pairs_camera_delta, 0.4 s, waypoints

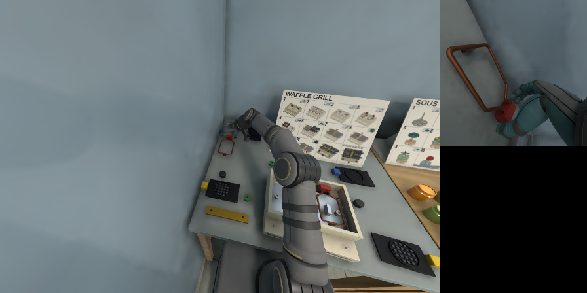R 51 -56 809, 9 39 91, -97 -16 17, 50, tips 13 8 104, 20 71 106, 6 71 105. Base. Camera 563, 0 -70 -71

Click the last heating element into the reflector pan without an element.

position x=+0 y=+0 z=+1 grip=-10 thumb thumb_x=+0 thumb_y=+5 thumb_z=+0 index index_x=+0 index_y=-5 index_z=+0 middle middle_x=+0 middle_y=-5 middle_z=+0 | base forward=+0 left=+0 turn_left=+0.0
